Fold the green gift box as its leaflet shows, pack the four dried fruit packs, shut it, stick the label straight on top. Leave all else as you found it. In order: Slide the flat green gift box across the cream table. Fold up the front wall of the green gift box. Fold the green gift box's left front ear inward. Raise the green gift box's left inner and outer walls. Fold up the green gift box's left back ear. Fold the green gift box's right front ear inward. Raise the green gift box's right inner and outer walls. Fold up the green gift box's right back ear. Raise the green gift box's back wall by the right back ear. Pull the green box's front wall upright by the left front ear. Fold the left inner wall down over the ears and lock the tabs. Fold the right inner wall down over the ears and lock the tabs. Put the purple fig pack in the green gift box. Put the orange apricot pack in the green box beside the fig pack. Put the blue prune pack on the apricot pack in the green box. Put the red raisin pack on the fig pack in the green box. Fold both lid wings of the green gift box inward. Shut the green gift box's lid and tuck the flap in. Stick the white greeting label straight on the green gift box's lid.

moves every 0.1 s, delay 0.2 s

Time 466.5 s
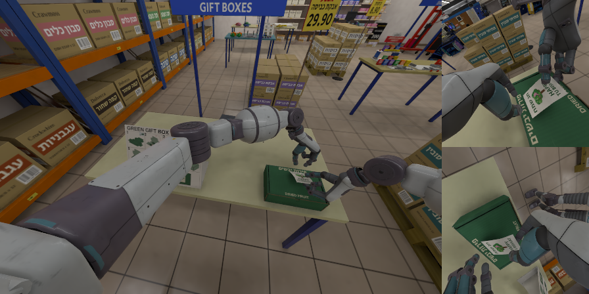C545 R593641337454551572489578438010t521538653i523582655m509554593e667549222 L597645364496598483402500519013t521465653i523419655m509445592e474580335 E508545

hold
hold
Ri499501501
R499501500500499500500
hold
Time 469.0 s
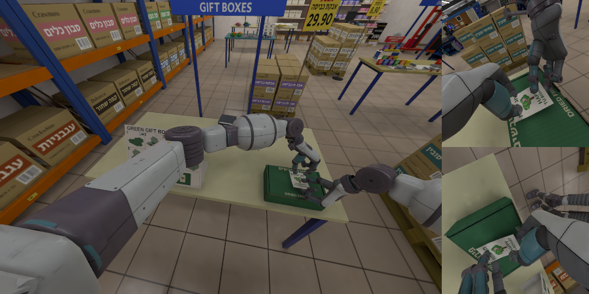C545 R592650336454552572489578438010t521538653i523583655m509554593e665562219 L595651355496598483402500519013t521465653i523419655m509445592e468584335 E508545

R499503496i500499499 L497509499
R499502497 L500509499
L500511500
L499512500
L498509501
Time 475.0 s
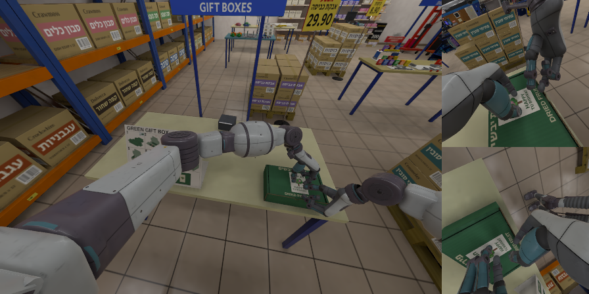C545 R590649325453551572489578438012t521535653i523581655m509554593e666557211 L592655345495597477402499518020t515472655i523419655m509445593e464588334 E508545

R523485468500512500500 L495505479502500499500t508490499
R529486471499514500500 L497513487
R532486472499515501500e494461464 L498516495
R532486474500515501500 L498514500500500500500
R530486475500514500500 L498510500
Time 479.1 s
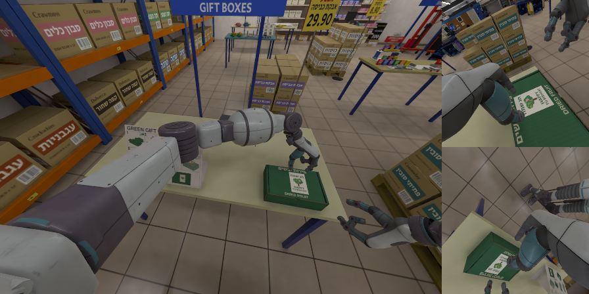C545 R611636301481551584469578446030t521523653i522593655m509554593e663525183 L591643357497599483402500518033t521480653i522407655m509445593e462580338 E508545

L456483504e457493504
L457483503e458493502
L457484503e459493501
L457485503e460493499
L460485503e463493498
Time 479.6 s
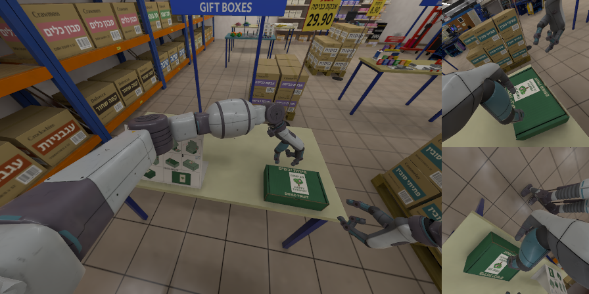C545 R611636300481551584469578446030t521523653i522593655m509554593e663525183 L570634358497599484402500518031t522478653i522407655m509445593e440576340 E508545

L474489502e477494498
hold
hold
hold
hold
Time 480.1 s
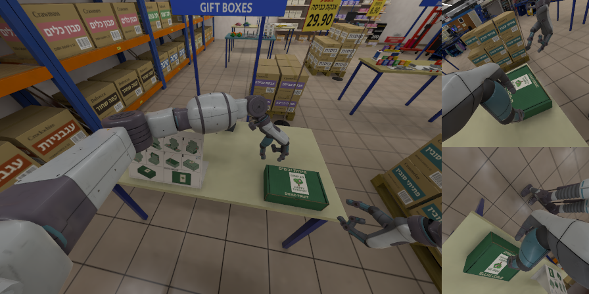C545 R611636301481551584469578446030t521523653i522593655m509554593e664525183 L555628359497599484402501518031t522478653i522407655m509445593e426573340 E508545

L499500500
hold
hold
hold
hold
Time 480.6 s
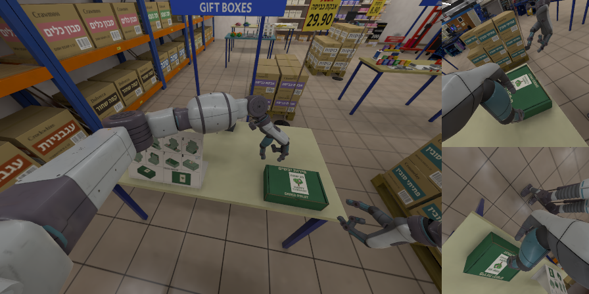C545 R611636301481551584469578446030t521523653i522593655m509554593e663525183 L555628359497599483402500519031t522478653i522407655m509445593e426573340 E508545

hold
hold
hold
hold
hold
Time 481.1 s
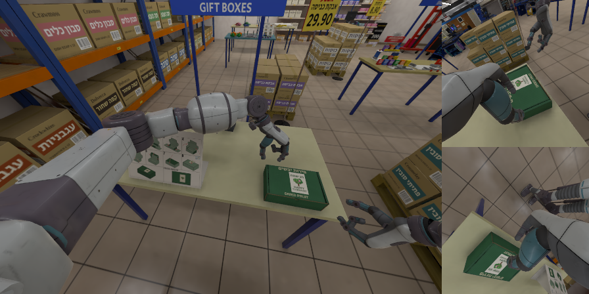C545 R611636301481551584469578446030t521523653i522593655m509554593e663525183 L555628359497599483402500519031t522478653i522407655m509445593e426573340 E508545

hold
hold
hold
hold
hold
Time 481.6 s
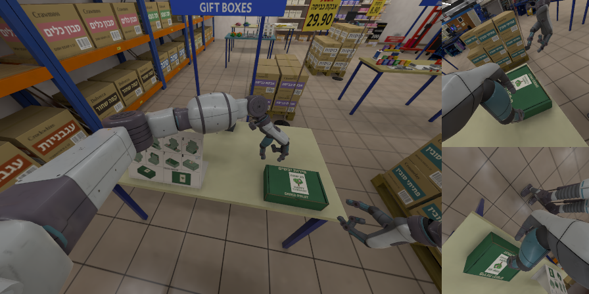C545 R611636301481551584469578446030t521523653i522593655m509554593e663525183 L555628359497599483402500519031t522478653i522407655m509445593e426573340 E508545

done
